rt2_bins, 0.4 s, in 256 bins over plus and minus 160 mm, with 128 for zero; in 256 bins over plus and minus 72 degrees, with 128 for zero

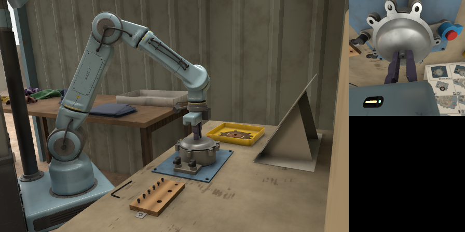R 452 -233 100, 1 -1 -100, 86 51 0, 15. Base. Camera -103 -985 405, 51 83 -24, 85 -53 -4

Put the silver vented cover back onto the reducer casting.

0 128 128 126 128 128 128 254 128 128 128
